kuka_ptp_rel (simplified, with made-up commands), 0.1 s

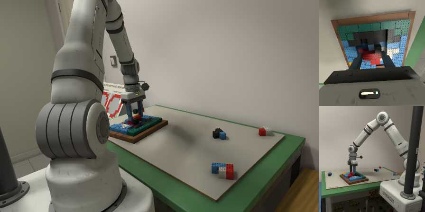R joints -42 31 108 0 41 -58, 435 343 69, 0 0 -100, -98 -17 0, 57. Torso joints 553. Base. Camera -61 -403 363, 63 73 -27, 74 -67 -8

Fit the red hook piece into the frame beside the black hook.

PTP_REL {A1 0.00, A2 0.23, A3 0.02, A4 0.00, A5 -0.25, A6 0.00}
GRIP(46.8)
